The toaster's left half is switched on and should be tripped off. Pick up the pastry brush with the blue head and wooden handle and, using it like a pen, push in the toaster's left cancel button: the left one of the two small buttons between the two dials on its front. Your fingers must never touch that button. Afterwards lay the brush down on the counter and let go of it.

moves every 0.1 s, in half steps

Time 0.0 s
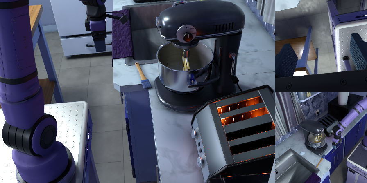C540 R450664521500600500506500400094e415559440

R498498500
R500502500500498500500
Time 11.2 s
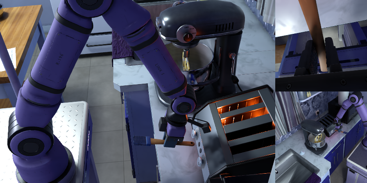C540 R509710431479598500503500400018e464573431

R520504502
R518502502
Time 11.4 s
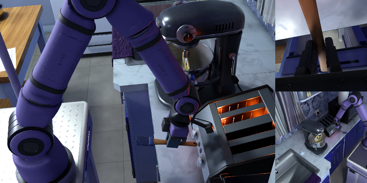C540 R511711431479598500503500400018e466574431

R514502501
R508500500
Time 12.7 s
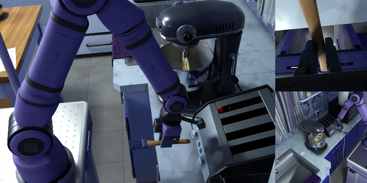C540 R504710431484599498517501401018e460571430

R494512501501464496500
R502516500501462496500
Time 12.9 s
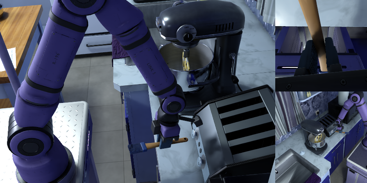C540 R504711431486599496530500405018e460571430

R506518501501464494500
R505518503503464495500
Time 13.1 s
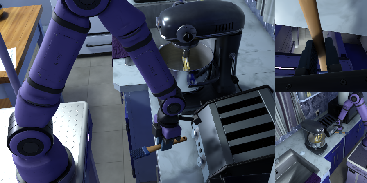C540 R505714431489599495543500410018e462572430

R504518503503464496500
R504518501503462496500
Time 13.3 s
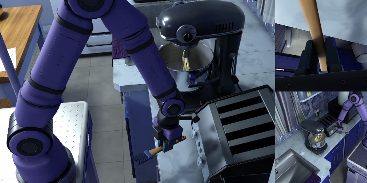C540 R505715432491599495553500415018e464573429

R505516503503462495500
R505516503503464495500
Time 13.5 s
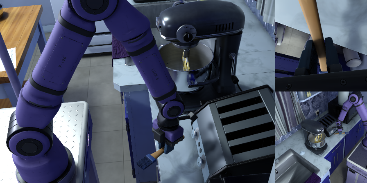C540 R506718432494600494567500426018e466574428

R504516503505464497500
R504518503505462497500
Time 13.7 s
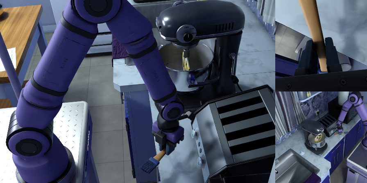C540 R507720432496600495577500436018e468575427

R505518503505462497500
R505516503505464497500
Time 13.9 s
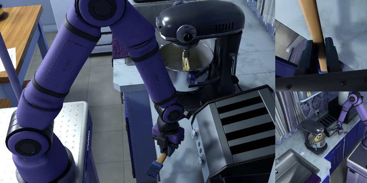C540 R508722432497600496586500448018e470576425

R505516503505464497500
R504518503504464499500
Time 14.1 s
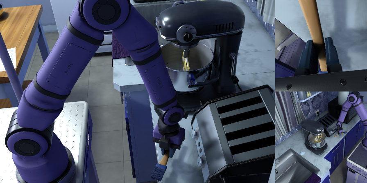C540 R508725433499600498592500461018e472578423

R504518503504466499500
R502518502502470498500
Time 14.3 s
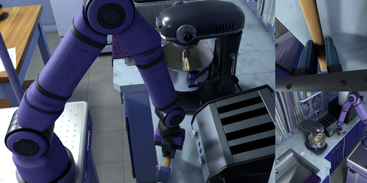C540 R509727433499600499596501473018e475579421

R502518502502474498500
R500516500502480498500
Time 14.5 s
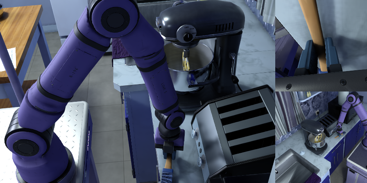C540 R509729433500600500598500482018e477581421

R498514500500486500500
R498508502500490500500
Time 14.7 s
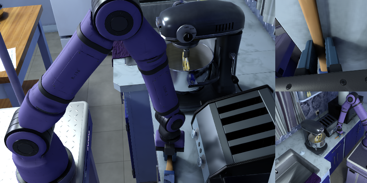C540 R509731433500600500599500489018e479582420

R498504500500494500500
hold
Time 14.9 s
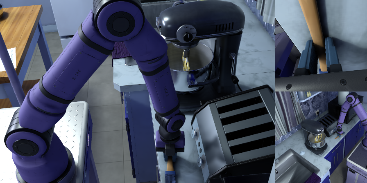C540 R509732433500600500600500492018e479583420

hold
hold
R498498502500500500525
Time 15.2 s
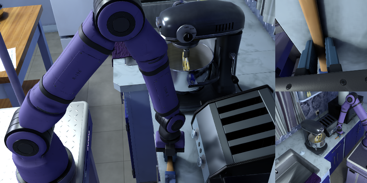C540 R509732433500600500600500492018e479583420

hold
hold
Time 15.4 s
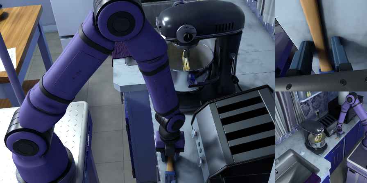C540 R509732433500600500600500492043e479583420

hold
R498494500
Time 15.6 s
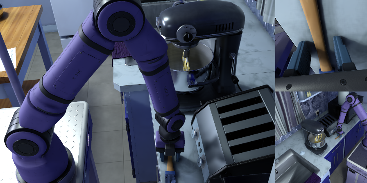C540 R509732433500600500600500492043e479583420

R498486500
R496468499500500500507
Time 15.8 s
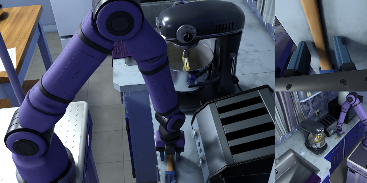C540 R509731433500600500600500492043e478582420

R490448500
R482430500500500500520
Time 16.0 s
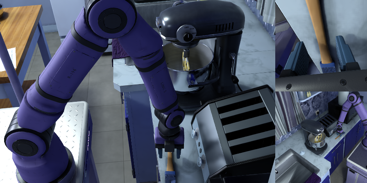C540 R508725433500600500600500492050e473578418

R474418499e417446486
R466414497500500500518
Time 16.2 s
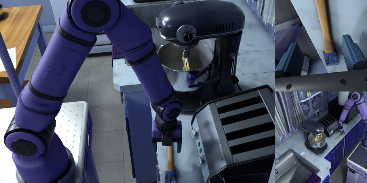C540 R506716433500600500600500492070e464572416

R465420499
R471440500500500500507
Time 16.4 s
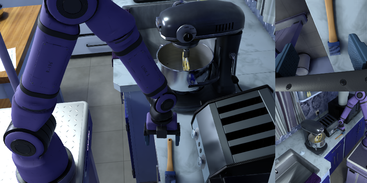C540 R503709433500600500600500492087e454567415

R480462500
R488478500
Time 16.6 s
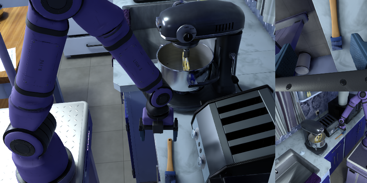C540 R500703433500600500600500492094e448564415

hold
hold
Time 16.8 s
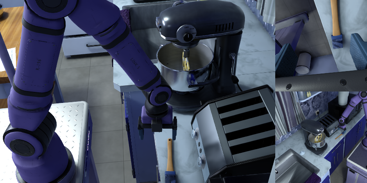C540 R499702433500600500600500492094e447564415

hold
hold
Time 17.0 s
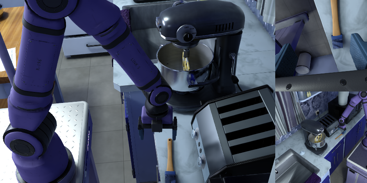C540 R499702433500600500600500492094e447564415

hold
hold
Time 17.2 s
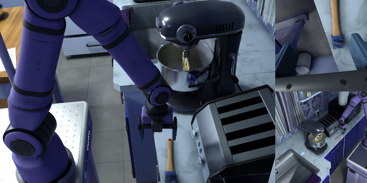C540 R499702433500600500600500492094e447564415

hold
hold
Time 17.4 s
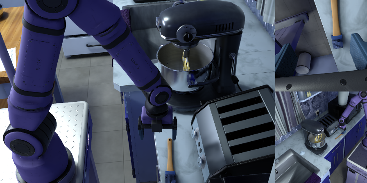C540 R499702433500600500600500492094e447564415

hold
hold
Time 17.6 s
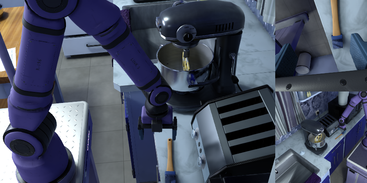C540 R499702433500600500600500492094e447564415

done
